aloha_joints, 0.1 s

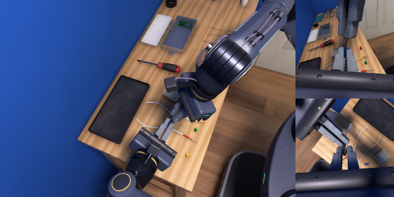R joints 0 50 74 83 -70 82 -149, 487 72 248, 37 23 -90, 66 -74 8, 10. L joints 31 38 35 86 33 69 52, 506 91 207, -5 -95 -31, -93 16 -34, 5. Torso joints 430. Camera 391 322 811, 29 -41 -86, -90 -42 -11
[0.537, 0.666, 0.617, 1.502, 0.572, 1.210, 0.908, 0.04, -0.007, 0.870, 1.285, 1.445, -1.225, 1.432, -2.606, 0.09, 0.430]

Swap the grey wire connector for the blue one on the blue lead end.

[0.537, 0.666, 0.617, 1.503, 0.572, 1.210, 0.907, 0.00, -0.004, 0.863, 1.295, 1.444, -1.220, 1.442, -2.607, 0.00, 0.430]
